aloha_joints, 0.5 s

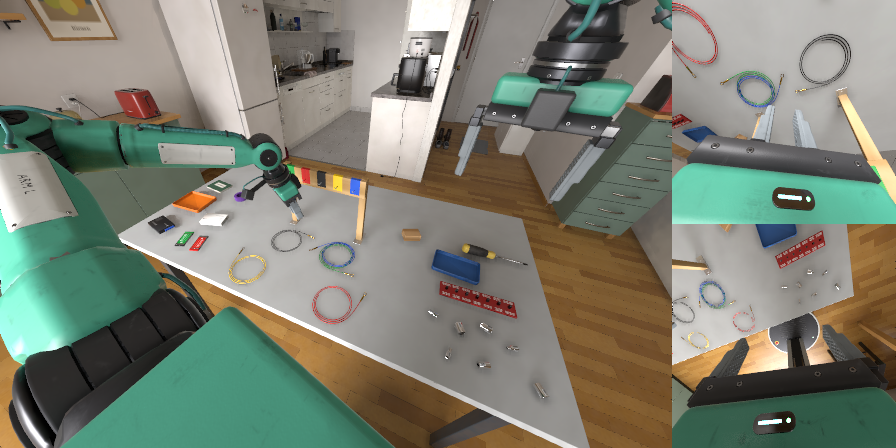R joints 126 14 -92 88 -55 98 -105, 501 21 437, 0 0 -100, 0 -100 0, 110. L joints -10 106 3 116 101 -60 5, 496 468 178, 25 -12 -96, 37 93 -2, 28. Torso joints 595. Camera 123 52 595, 62 44 -65, 58 -81 0
[-0.175, 1.857, 0.050, 2.021, 1.770, -1.054, 0.084, 0.25, 2.197, 0.251, -1.605, 1.534, -0.967, 1.710, -1.825, 1.00, 0.595]

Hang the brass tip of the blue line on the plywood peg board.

[-0.697, 1.968, 0.230, 1.972, 1.619, -0.652, 0.126, 0.25, 2.198, 0.251, -1.605, 1.534, -0.967, 1.710, -1.824, 1.00, 0.595]
